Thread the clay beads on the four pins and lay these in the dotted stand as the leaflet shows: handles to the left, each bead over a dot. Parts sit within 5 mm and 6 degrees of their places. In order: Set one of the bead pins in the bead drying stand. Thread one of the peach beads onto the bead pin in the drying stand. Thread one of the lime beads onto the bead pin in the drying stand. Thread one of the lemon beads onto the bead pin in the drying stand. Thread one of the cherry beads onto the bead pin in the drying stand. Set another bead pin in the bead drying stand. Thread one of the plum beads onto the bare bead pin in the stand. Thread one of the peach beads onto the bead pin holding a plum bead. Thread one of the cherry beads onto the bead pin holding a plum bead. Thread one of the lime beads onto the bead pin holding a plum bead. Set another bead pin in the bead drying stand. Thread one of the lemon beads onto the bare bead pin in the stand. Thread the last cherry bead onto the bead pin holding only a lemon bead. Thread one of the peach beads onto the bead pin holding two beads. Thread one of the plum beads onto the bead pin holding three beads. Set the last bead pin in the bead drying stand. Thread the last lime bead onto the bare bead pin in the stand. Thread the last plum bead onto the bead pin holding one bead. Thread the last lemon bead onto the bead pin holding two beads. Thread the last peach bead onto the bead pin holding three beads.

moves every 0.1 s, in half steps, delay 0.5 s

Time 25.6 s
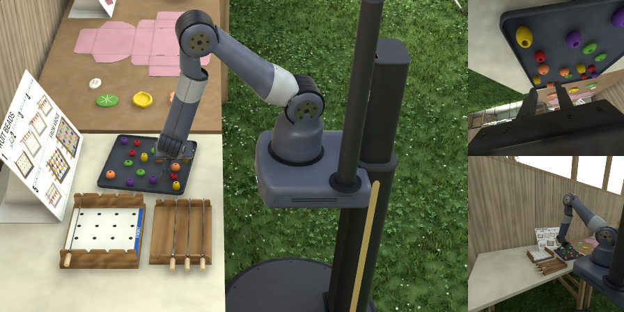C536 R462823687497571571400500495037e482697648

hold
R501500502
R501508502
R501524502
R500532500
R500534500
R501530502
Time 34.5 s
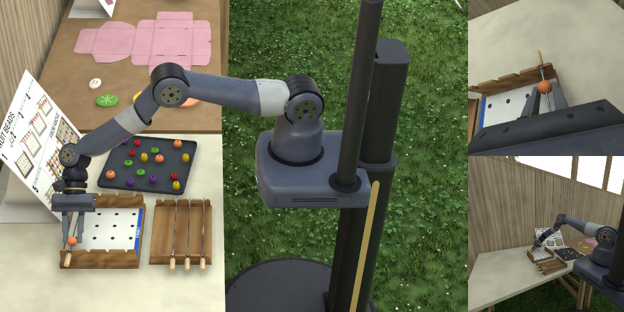C536 R400829594502571430400500497026e465735648

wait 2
R503498501498500501515
R503498501498500501510
R501498502
hold
R501486502502500499500
R503460501504500500500
R505440511512500501500
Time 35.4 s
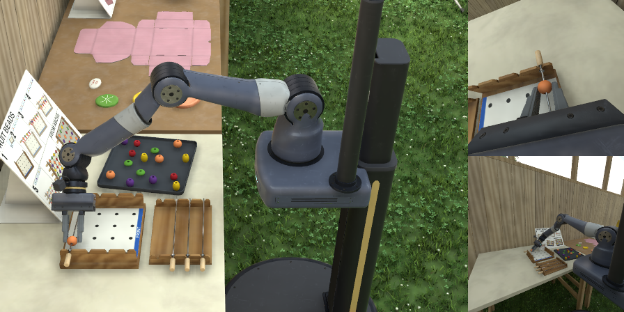C536 R400828594502571429400500497028e465734648

R509434533521500501500
R515446555529500500500
R519472573533500500500
R519492582536498501500
R521498585536498501500
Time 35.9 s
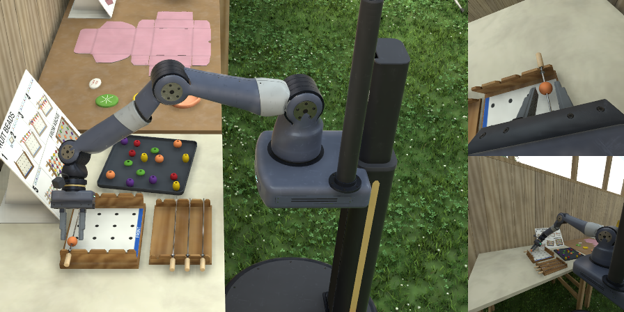C536 R400825594502572430400500497036e466731648

R523498585536500501500
R523496586537500502500
R523496586536498501500
R521498585538498500500
R521500585538500500500
